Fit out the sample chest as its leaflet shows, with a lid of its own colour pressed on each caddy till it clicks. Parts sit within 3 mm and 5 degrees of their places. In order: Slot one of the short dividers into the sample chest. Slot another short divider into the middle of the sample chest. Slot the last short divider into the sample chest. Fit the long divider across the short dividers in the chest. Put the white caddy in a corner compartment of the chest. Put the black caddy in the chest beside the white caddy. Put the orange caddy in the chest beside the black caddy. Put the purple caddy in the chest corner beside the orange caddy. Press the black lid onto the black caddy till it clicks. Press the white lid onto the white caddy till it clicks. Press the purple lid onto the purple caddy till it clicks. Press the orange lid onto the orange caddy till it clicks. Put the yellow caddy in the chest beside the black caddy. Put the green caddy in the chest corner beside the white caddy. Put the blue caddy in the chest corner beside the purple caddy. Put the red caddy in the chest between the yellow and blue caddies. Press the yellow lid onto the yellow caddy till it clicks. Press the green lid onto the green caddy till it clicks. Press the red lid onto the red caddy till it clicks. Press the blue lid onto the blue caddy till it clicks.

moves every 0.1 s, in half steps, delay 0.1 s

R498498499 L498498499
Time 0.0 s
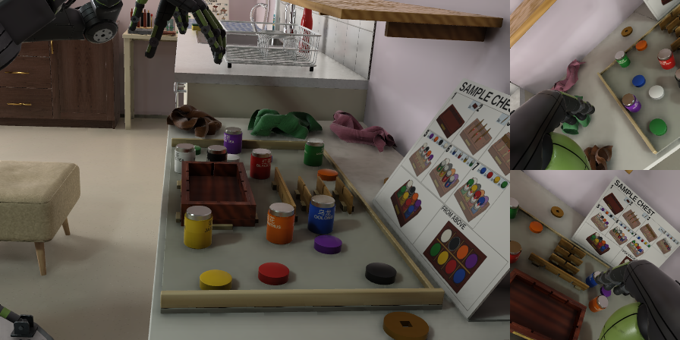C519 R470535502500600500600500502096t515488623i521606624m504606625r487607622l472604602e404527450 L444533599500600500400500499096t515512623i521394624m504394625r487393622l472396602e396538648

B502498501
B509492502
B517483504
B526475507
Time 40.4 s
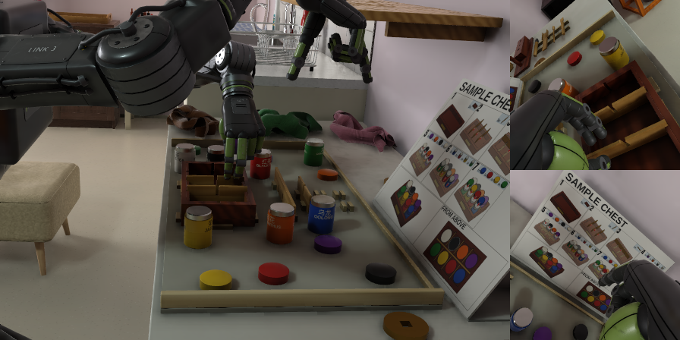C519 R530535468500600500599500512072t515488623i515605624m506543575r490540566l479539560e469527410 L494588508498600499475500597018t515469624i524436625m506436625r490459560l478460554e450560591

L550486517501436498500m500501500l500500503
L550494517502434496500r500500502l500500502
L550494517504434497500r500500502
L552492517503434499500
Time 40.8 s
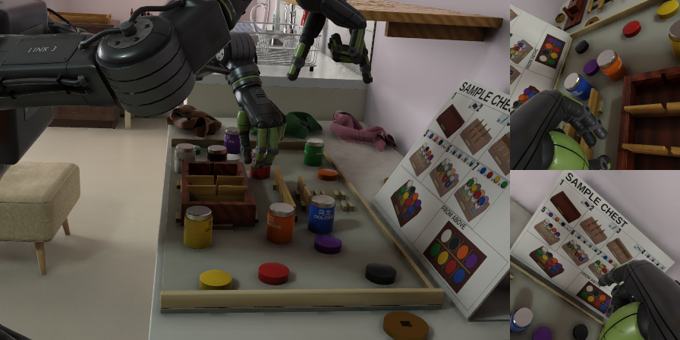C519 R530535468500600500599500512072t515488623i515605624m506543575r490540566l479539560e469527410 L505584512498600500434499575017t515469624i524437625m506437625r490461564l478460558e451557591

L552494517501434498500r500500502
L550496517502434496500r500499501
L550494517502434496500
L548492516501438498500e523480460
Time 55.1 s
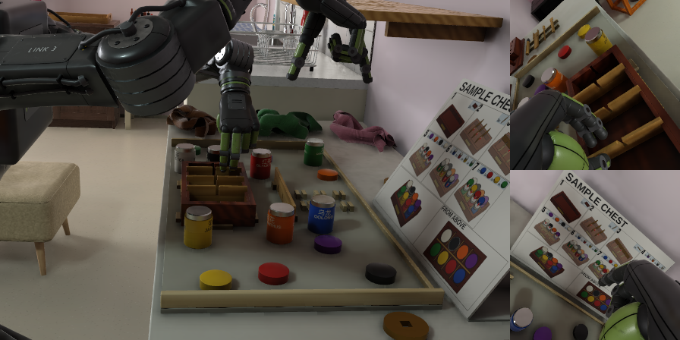C519 R530535468500600500599500512072t515488623i515605624m506543575r490540566l479539560e469527410 L492588520499600502483498598016t515468624i524437626m506438625r490458558l478460553e445561598

L535480480499442497500l501500503
L539492478498436499500r500500504l500500503
L539498478500432500500r500500502l500500502
L541498479501432498500r500500502e522492471
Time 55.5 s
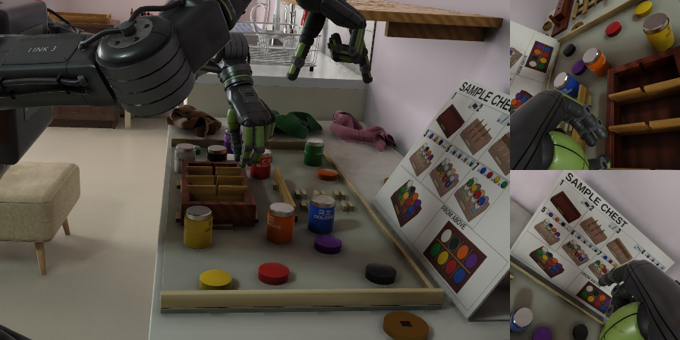C519 R530535468500600500599500512072t515488623i515605624m506543575r490540566l479539560e469527410 L500585516499600501442499581016t515469624i524437626m506438625r490459563l478460557e447558596

L540498476499432497500l501500501e526490464
L539498478499434497500r500500502l501500501
L541498479501432498500r500501501
L539498478501434498500r500501501
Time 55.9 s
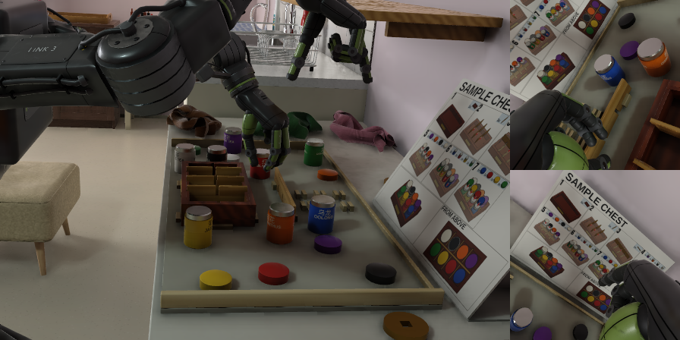C519 R530535468500600500599500512072t515488623i515605624m506543575r490540566l479539560e469527410 L509585511499600500409499542016t515469624i524437626m506438625r490459565l479460559e453557588

L536500479500438500500l500501501
L532500483500444500500
L523498487501456498500
L514498491501472498500
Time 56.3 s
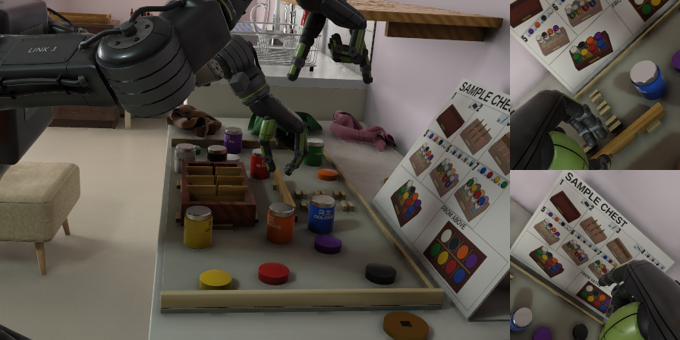C519 R530535467500600500599500512072t515488623i515605624m506543575r490540566l479539560e469527410 L518585506499600500400499498016t515469624i524437626m506438625r490460566l479461560e459556574

L506498497500486500500
hold
hold
hold
hold
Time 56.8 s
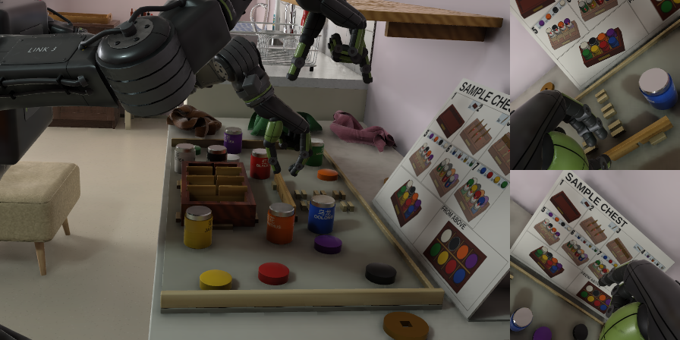C519 R530535467500600500599500512072t515488623i515605624m506543575r490540566l479539560e469527410 L519585505499600500401499489016t515469624i524437626m506438625r490460566l479461560e460555569

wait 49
L501510498
L506524494501502498500
L504538493e497514496
L502542496e496516498
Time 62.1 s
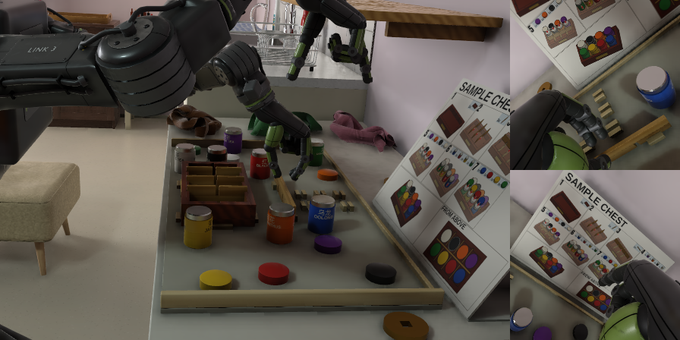C519 R530535467500600500599500512072t515488623i515605624m506543575r490540566l479539560e469527410 L520587505499600500401499489016t515469624i524437626m506438625r490460566l479461560e460557569

L500538500e496518500
L497528501t500496500i499507499m500505500
L497514501
L499504502t500496500i500506500m500505500
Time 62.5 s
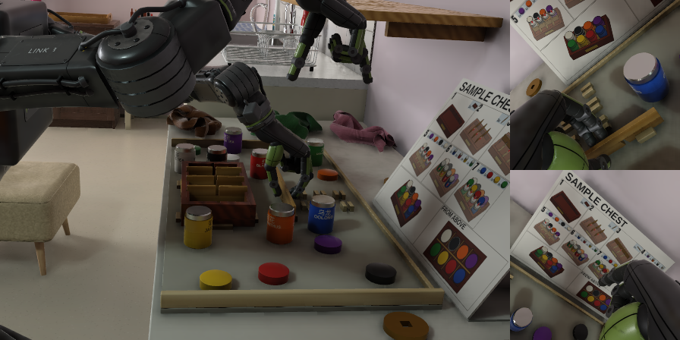C519 R530535467500600500599500512072t515488623i515605624m506543575r490540566l479539560e469527410 L520597504500600500401500490014t515468624i524439626m506439625r490460566l479461560e459560568

Lt500496500i500504500m500505500
Li500505500m500505500
Lt500496500i500505500m500505500
Lt500498499i499502499m500501499
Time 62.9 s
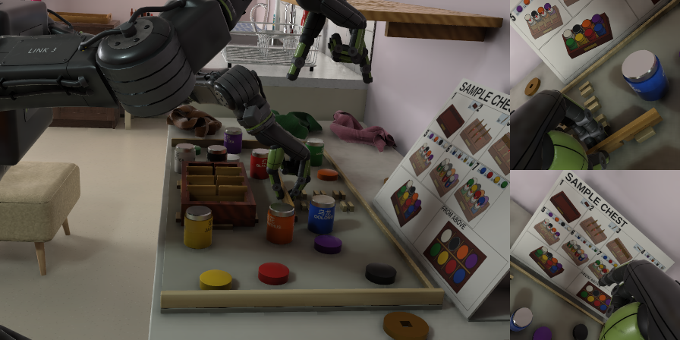C519 R530535467500600500599500512072t515488623i515605624m506543575r490540566l479539560e469527410 L521598504500600500401500490003t515463624i524445626m506445626r490460566l479461560e459560568

Lt501494498i499503498m500502498r500500498l500499498
Lt501490496i498504497m499504497r500500497l501500497
Li499505498l501499497
Lt501491497i499506498r500500497l501499497
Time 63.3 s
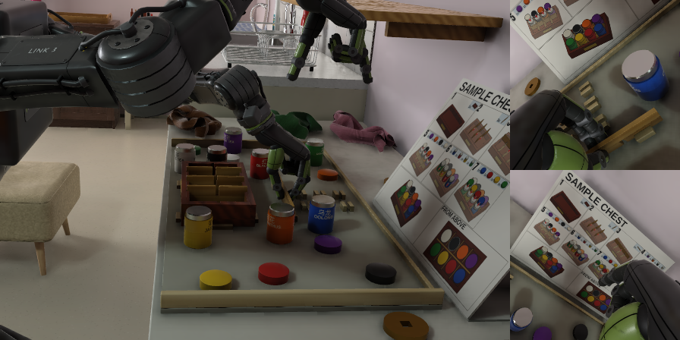C519 R530535467500600500599500512072t515488623i515605624m506543575r490540566l479539560e469527410 L521598504500600500401500490002t515462624i524446625m506446625r490460564l479461558e459560568

Lm500505498r500500497
Ll500500498
Lr500500497l500500498
L496496503
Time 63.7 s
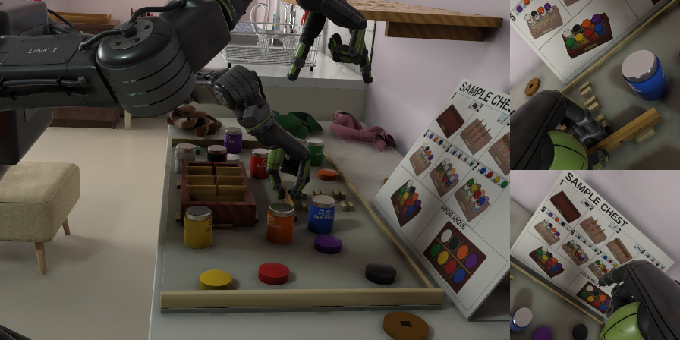C519 R530535467500600500599500512072t515488623i515605624m506543575r490540566l479539560e469527410 L521598504500600500401500490001t515462624i524446625m506446625r490460561l479460555e459561568

Lr500499497l500499498
hold
hold
L497476501r500499498l500499498
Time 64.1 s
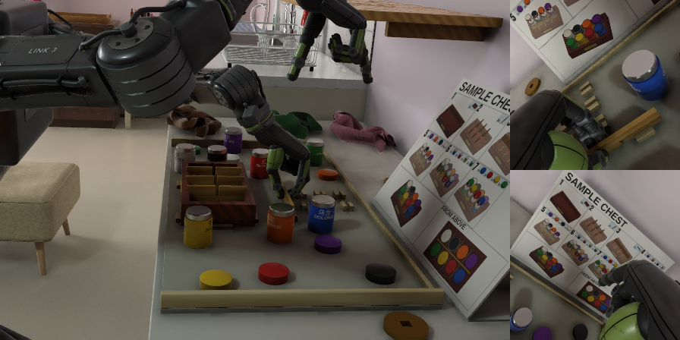C519 R530535467500600500599500512072t515488623i515605624m506543575r490540566l479539560e469527410 L521597504500600500401500490001t515462624i524446625m506446625r490459558l478459553e459560569

L495454502
L478430499
L454420498r500498499
L420436493e502470517
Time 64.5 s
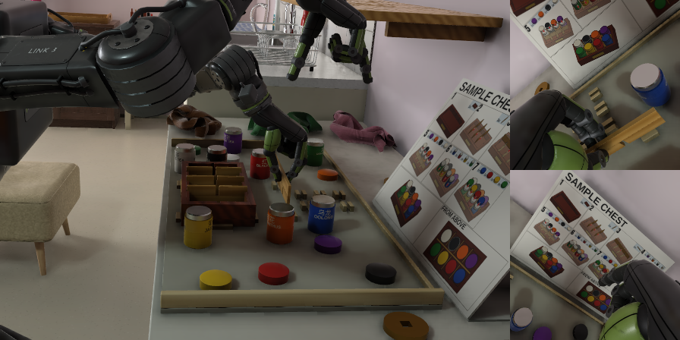C519 R530535467500600500599500512072t515488623i515605624m506543575r490540566l479539560e469527410 L517586504500600500401500490001t515462624i524446625m506446625r490458556l478458551e460557569

L392466490e500468525
L385482491e500478518
L397492493e502474510
L427506493499500502500e502468508
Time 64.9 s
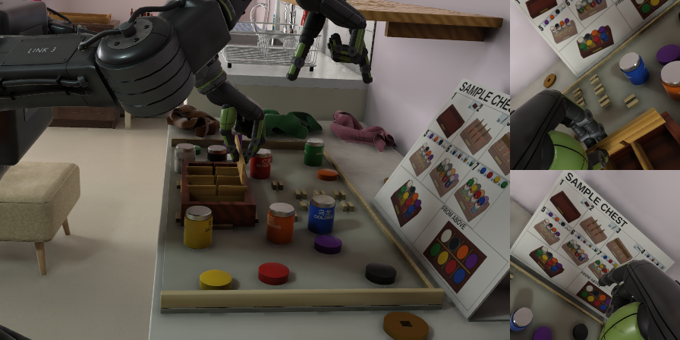C519 R529535467500600500599500512072t515488623i515605624m506543575r490540566l479539560e469527410 L495579502501600500401501490001t515462624i524446625m506446625r490457556l478458551e460551573

L459518496e501480507
L482514500e500490504
hold
hold
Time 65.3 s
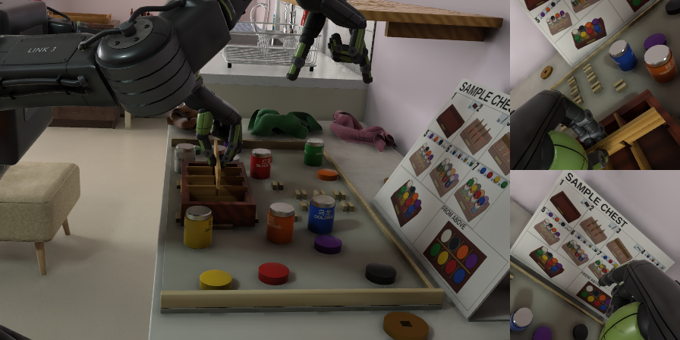C519 R530535468500600500599500512072t515488623i515605624m506543575r490540566l479539560e469527410 L488582501501600500401501490001t515462624i524446625m506446625r490457556l478458551e461546574

hold
hold
hold
L497498501
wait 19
L497500501503498499500
L497502501504496497500e504482493
L496504498504496497500e505476491
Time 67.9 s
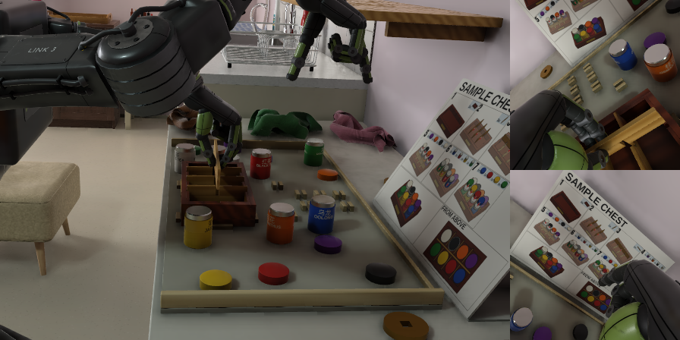C519 R530535468500600500599500512072t515488623i515605624m506543575r490540566l479539560e469527410 L487582501500600501401500489001t515462624i524446625m506446625r490457556l478458551e461546573

L496504498504498497500e503486495
Le502490496
hold
hold
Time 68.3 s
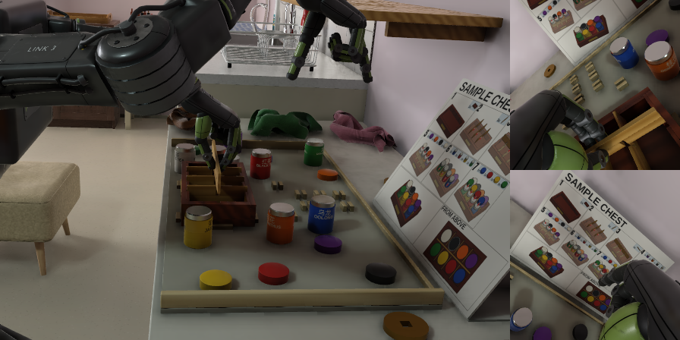C519 R530535467500600500599500512072t515488623i515605624m506543575r490540566l479539560e469527410 L487584501502600503401502487001t515462624i524446625m506446625r490457556l478458551e461542572

hold
hold
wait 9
L499500502e500486500
L499502502e500482500
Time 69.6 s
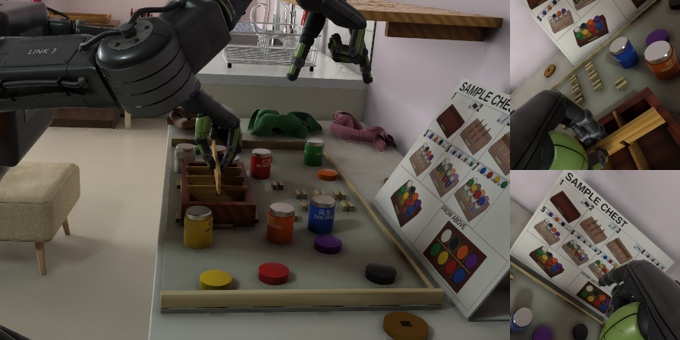C519 R530535467500600500599500512072t515488623i515605624m506543575r490540566l479539560e469527410 L487584501502600503401502487001t515462624i524446625m506446625r490457556l478458551e461542572

L499502502e500486500
Le500492500
L496500503
L496502503
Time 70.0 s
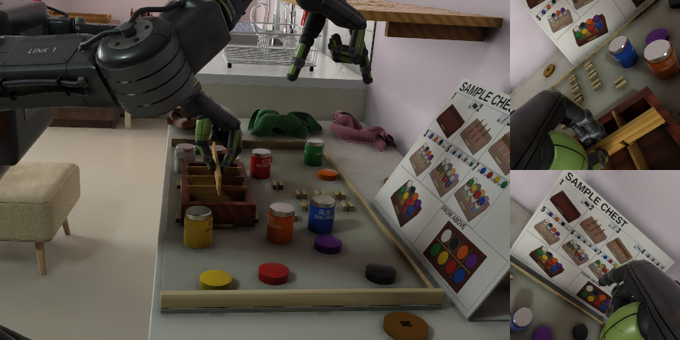C519 R530535467500600500599500512072t515488623i515605624m506543575r490540566l479539560e469527410 L487585501502600503401502487001t515462624i524446625m506446625r490457556l478458551e461539572

L499504502
L499504502
L497506501
L497506501
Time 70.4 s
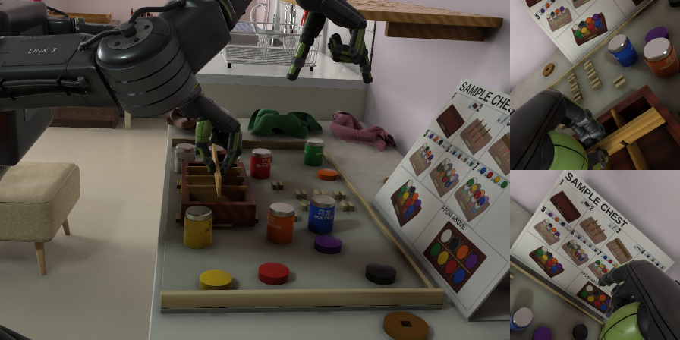C519 R530535467500600500599500512072t515488623i515605624m506543575r490540566l479539560e469527410 L487585501502600503401502487001t515462624i524446625m506446625r490457556l478458551e461539573

L497504501
L499500502
L500498500
L500498500
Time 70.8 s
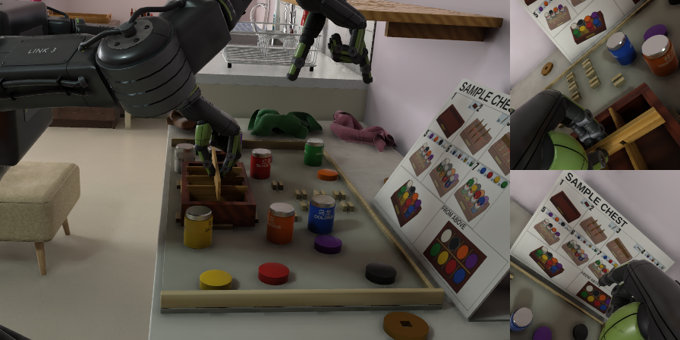C519 R530535467500600500599500512072t515488623i515605624m506543575r490540566l479539560e469527410 L487587501502600503401502487001t515462624i524446625m506446625r490457556l478458551e461540573

L496498498
L495500502
hold
hold
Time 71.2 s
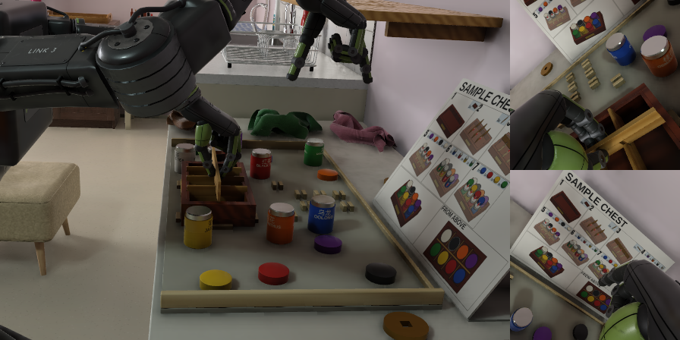C519 R530535467500600500599500512072t515488623i515605624m506543575r490540566l479539560e469527410 L487587500502600503401502487001t515462624i524446625m506446625r490457556l478458551e461540572

L498498504
L501500503
hold
L497500501
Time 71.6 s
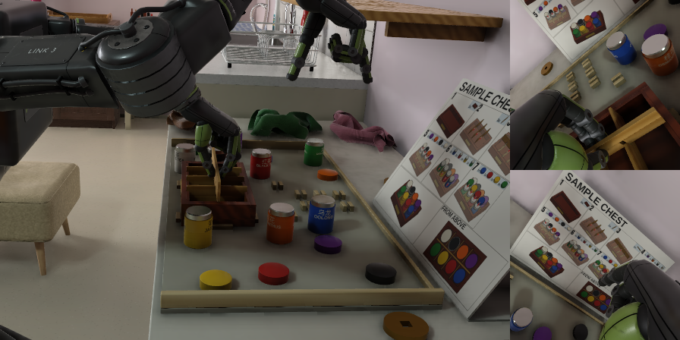C519 R530535467500600500599500512072t515488623i515605624m506543575r490540566l479539560e469527410 L487587501502600503401502487001t515462624i524446625m506446625r490457556l478458551e461541573

L496502500t501492498m499506497
hold
hold
hold
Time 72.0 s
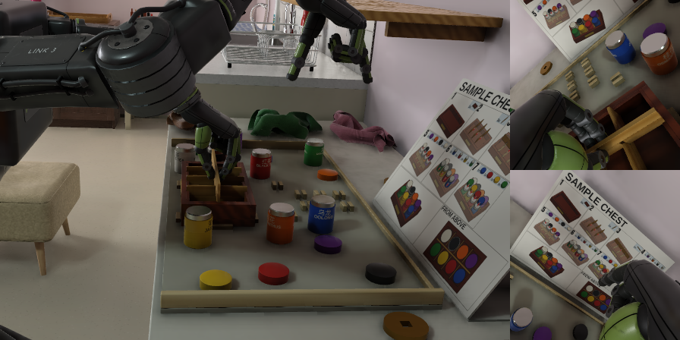C519 R530535467500600500599500512072t515488623i515605624m506543575r490540566l479539560e469527410 L487588501502600503401502487001t515462624i524447625m506446625r490457556l478458551e461541572

L497506501
L498516499
L498520499
L497520501
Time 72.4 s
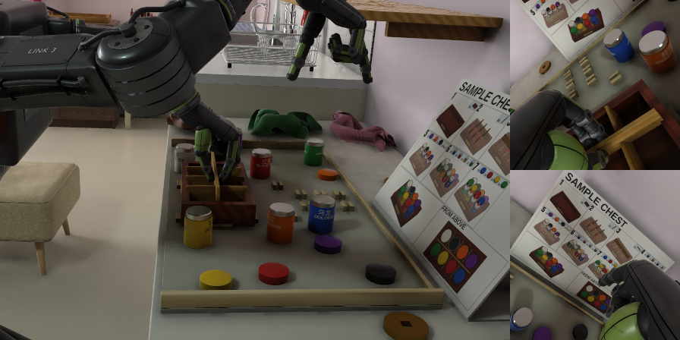C519 R530535467500600500599500512072t515488623i515605624m506543575r490540566l479539560e469527410 L487590500502600503401502487001t515462624i524447625m506446625r490457556l478458551e461542572

L497516501
L497512501
hold
hold
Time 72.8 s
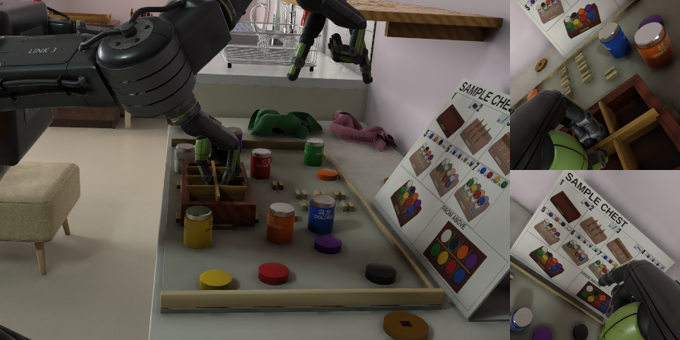C519 R530535468500600500599500512072t515488623i515605624m506543575r490540566l479539560e469527410 L487594500502600503401502487001t515462624i524447625m506446625r490457556l478458551e461544572

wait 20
Lm500505498
Lt501496499i499503499m500502499
L499496502t500501500i500499500m500499500
Lt500503500i500498500m500498500
L499494502t500504500i500496500m500496500
L499482502t500506500i500492500m500493500r500502502l500501502
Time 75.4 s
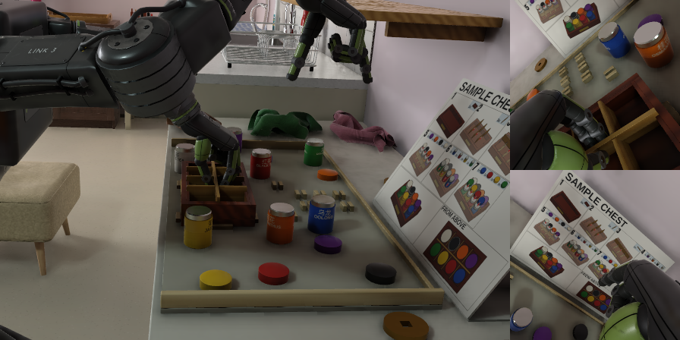C519 R530535467500600500599500512072t515488623i515605624m506543575r490540566l479539560e469527410 L487594500502600503401502487003t515463624i524446625m506445625r490457556l478458551e461544572

L497464505499502497500t500504500i500493500r500501504l500501503
L491446520498508499500r500502507l501503504e493464526
L484440539499518502500l501501505e483462552
L472456569499530502500e460478596
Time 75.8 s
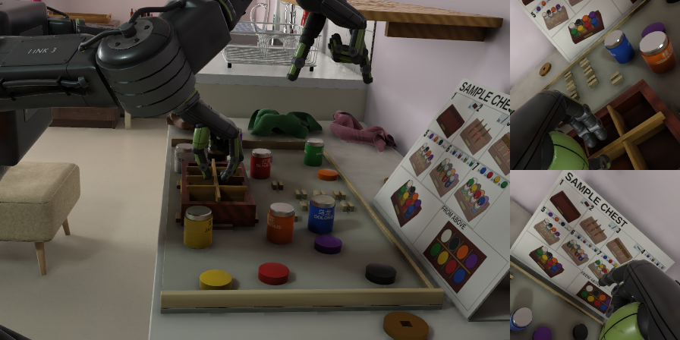C519 R530535467500600500599500512072t515488623i515605624m506543575r490540566l479539560e469527410 L487587502502600503401503490016t515469624i524438625m506438625r490458560l478460554e461540575

L464480594499540502500r500500502l500500503e435494626
L460492605499546502500r500500502e409502642
L458496604499548502500l500500502
L458496604499548502500r500500502
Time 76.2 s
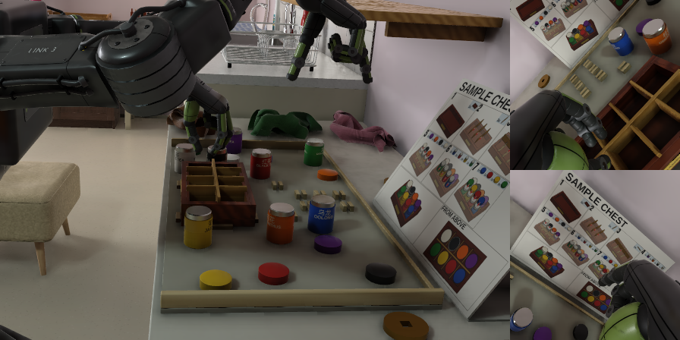C519 R530535468500600500599500512072t515488623i515605624m506543575r490540566l479539560e469527410 L480581520502600502402501518016t515469624i524437625m506438625r490459564l479461558e447537600

L459496603499546502500
L464496592500542504500
L468496581501536503500
L477496560499528502500
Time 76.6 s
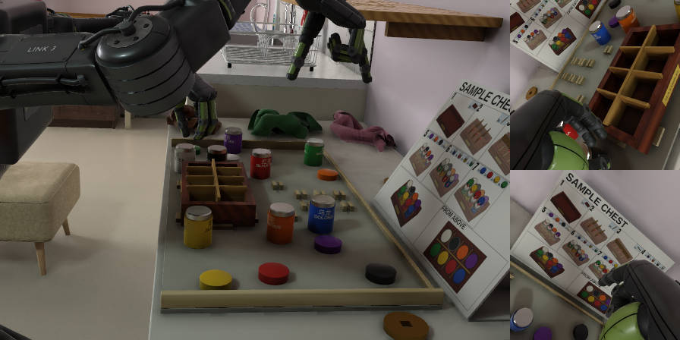C519 R529535468500600500599500512072t515488623i515605624m506543575r490540566l479539560e469527410 L471581542501600501414500551016t515469624i524437625m506438625r490459566l478460559e418538623

L486498540500518500500
L492498519500508500500
hold
hold
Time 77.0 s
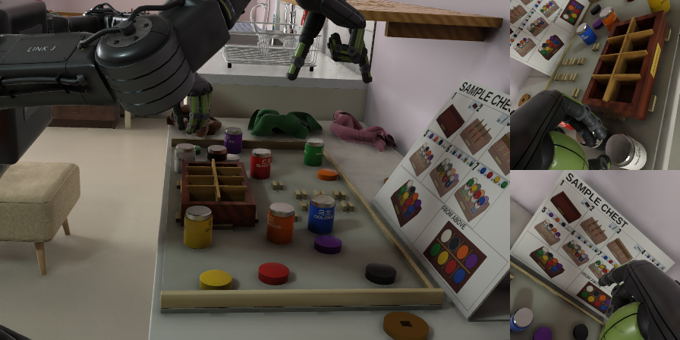C519 R529535468500600500599500512072t515488623i515605624m506543575r490540566l479539560e469527410 L468580552501600500422501563016t515469624i524437625m506438625r490459566l478460559e404538628

hold
hold
L499500497
hold
L499500497500502500500
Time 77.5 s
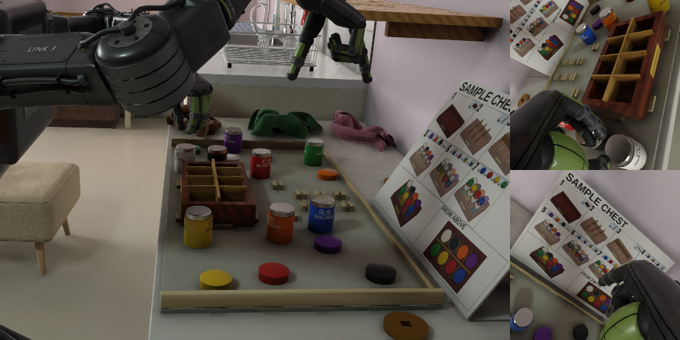C519 R529535468500600500599500512072t515488623i515605624m506543575r490540566l479539560e469527410 L468581551500600500422500563016t515469624i524437625m506438625r490459566l478460559e405538628

hold
L496498498500500500500
hold
Lt500501501i500498501
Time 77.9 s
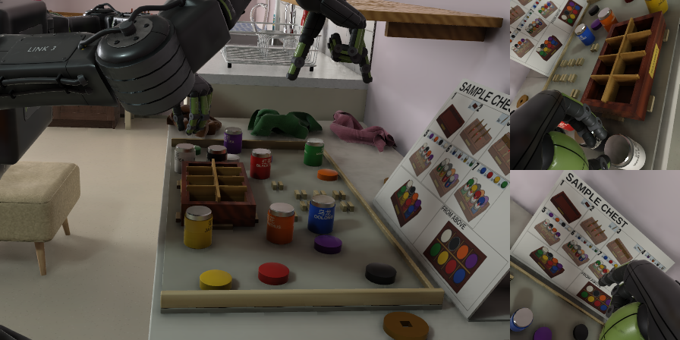C519 R530535468500600500599500512072t515488623i515605624m506543575r490540566l479539560e469527410 L468581551500600500423500563016t515469624i524437625m506438625r490459566l478460559e405539628

Lt500510502i499487503m500507494
Lt500525502i498472502m499519476
Lt500536499i495465498m500519459
Lt500533497i492471496m500509459
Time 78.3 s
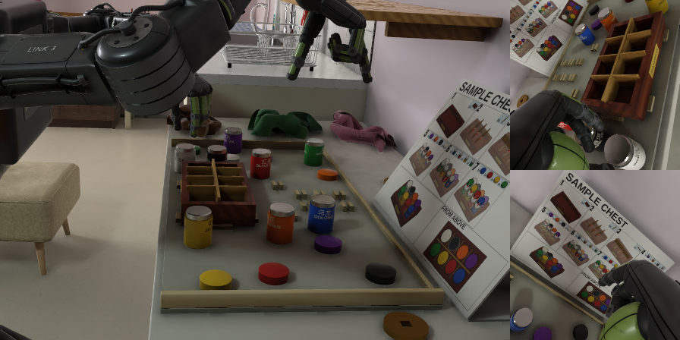C519 R530535468500600500599500512072t515488623i515605624m506543575r490540566l479539560e469527410 L468581551500600500423500563035t515485627i523417628m505452609r490459566l478460559e405539628

Li494483496m501500475
Li496493498m501499490
Lm501500497
hold
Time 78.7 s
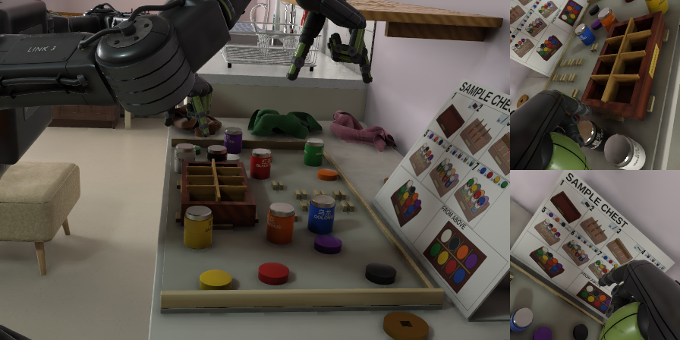C519 R530535468500600500599500512072t515488623i515605624m506543575r490540566l479539560e469527410 L468581551500600500423500563071t515511623i516394624m506457576r490459566l478460559e405539628

Lm500500499
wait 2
L497506496t501490501i500510502
L497512494t501489501i500512502
L498514492t500486501i500513501
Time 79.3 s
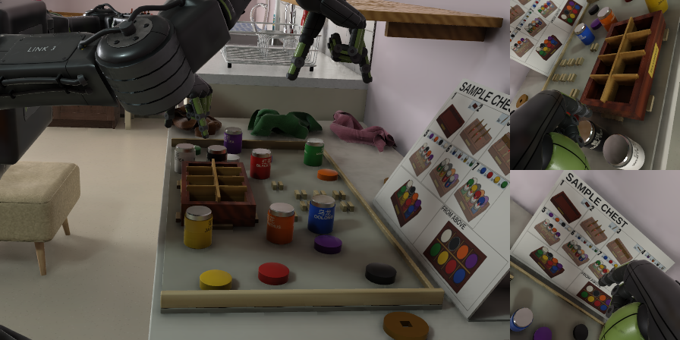C519 R530535468500600500599500512072t515488623i515605624m506543575r490540566l479539560e469527410 L467582551500600500422500563063t515506624i515400625m506457574r490459566l478460559e405539628

L498514492t500488500i500511500
L497518494t500489500i500511500
L497524496t500495500i500504500m500500499
L497530496t500496500i500503500m500499500
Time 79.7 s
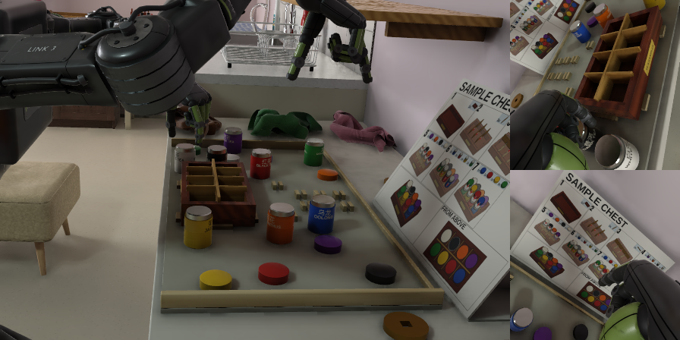C519 R530535468500600500599500512072t515488623i515605624m506543575r490540566l479539560e469527410 L467586550500600500423500563041t515492624i515415626m506457574r490459566l478460559e406540628

L496532498t500497500i500502500m500500499
L498520499t500492500i500507500m500500498r500500498l501500498
Lt500496500i500504500m500501500r500501500l500501500
L498500499t500497500i500504500m500500501
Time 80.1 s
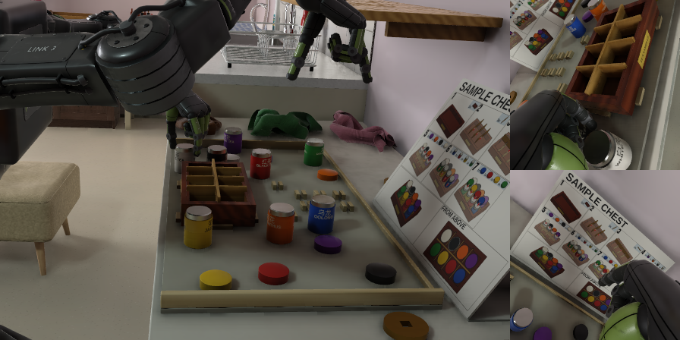C519 R530535468500600500599500512072t515488623i515605624m506543575r490540566l479539560e469527410 L467592550500600500423500563033t515486625i515419626m506456573r490459565l479460558e406542628

Lt500497500i500505500
hold
Lt500496500i500505500
Lt500496500i500506500
Lt500500499i500501500
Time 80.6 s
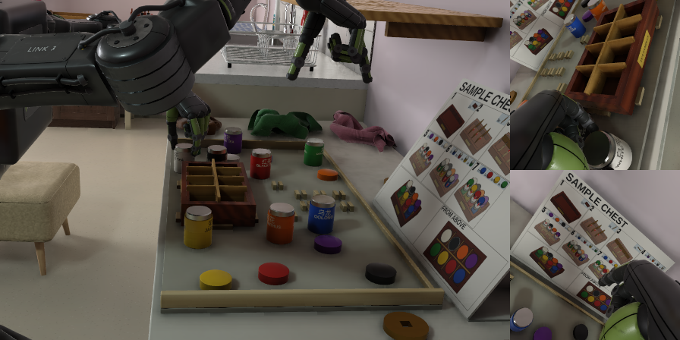C519 R530535468500600500599500512072t515488623i515605624m506543575r490540566l479539560e469527410 L467592550500600500423500563027t515483625i515425626m506456574r491460566l478461559e406542628

Lt500496499i500505499m500500499
Lt501491499i501509498m500500497r500499498l501499498
Lt501488499i501512498r500500497l501499497
L498490499m500500497
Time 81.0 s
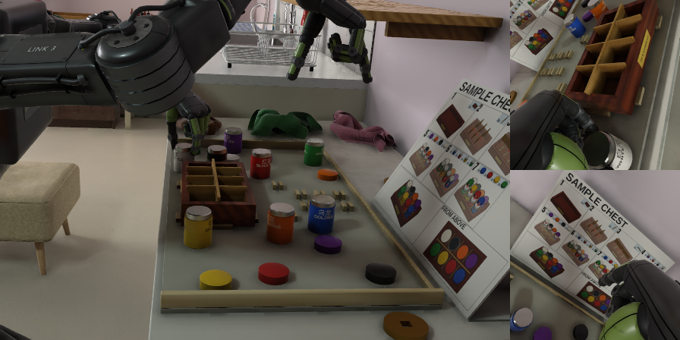C519 R530535468500600500599500512072t515488623i515605624m506543575r490540566l479539560e469527410 L467592550500600500422500563026t515482624i515427625m506456572r490460565l479461558e406542628

L498470499t500487498i501512498m500500497r500500497l501500498
L506446494m500500497r500500497l500500498
L518422483m500500497l500500498e536472492
L537418465t501488498m500500497r499500497l500500498e564468478
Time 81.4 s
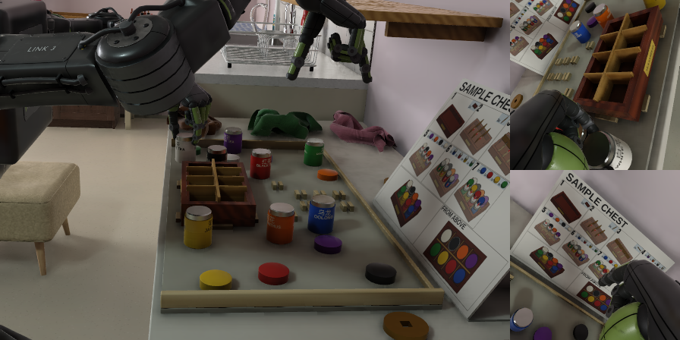C519 R529535468500600500599500512072t515488623i515605624m506543575r490540566l479539560e469527410 L468584549500600500422500563025t515482624i515427625m506456569r491460561l479460555e407541628

L562442440502498501500e598472461
L577470423m500500497r500499497l500499498e617486442
L579490420500498500500e607498435
L568504432e579500445
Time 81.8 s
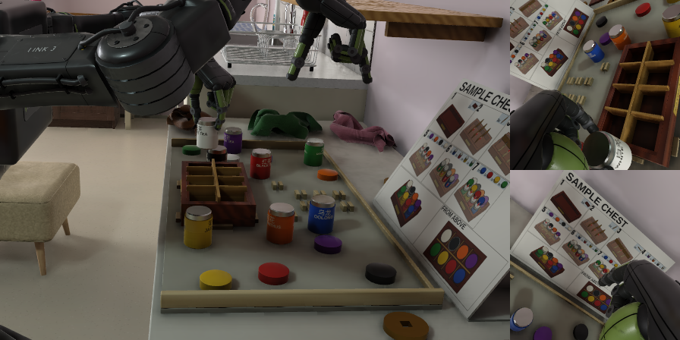C519 R530534468500600500599500512072t515488623i515605624m506543575r490540566l479539560e469527410 L482573536499600500422499563025t515481624i515427625m506456565r490460558l479460553e426535619

L540520458m500499498r499499499l500499499
L518518480499498497500
L504512493
Lr500498499l500499499
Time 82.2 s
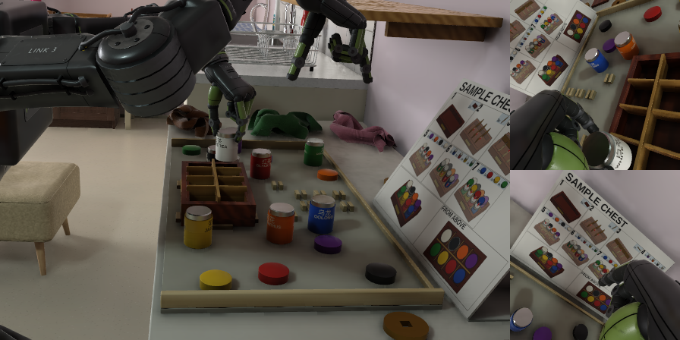C519 R530535468500600500599500512072t515488623i515605624m506543575r490540566l479539560e469527410 L491577527499600500421499562026t515481624i515427625m506455563r490459557l478459552e438536610

hold
hold
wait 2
L497514501498500499500
L497530501
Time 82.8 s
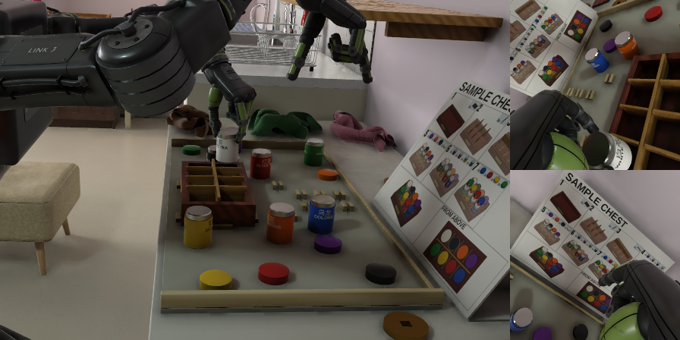C519 R530535468500600500599500512072t515488623i515605624m506543575r490540566l479539560e469527410 L491577527500600500421500561026t515481624i515427625m506455563r490457556l478458551e438536610

L496540498498500499500
L498540499
L497532501
L497522501
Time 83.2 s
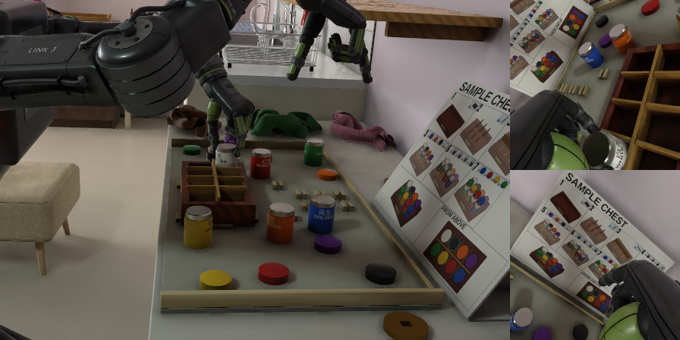C519 R530535468500600500599500512072t515488623i515605624m506543575r490540566l479539560e469527410 L491585527500600499421501562026t515481624i515427625m506455563r490457556l478458551e438541611

hold
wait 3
Lt501494499i501506499
L498498499t499500500i500501500
Lt500502500i500498500
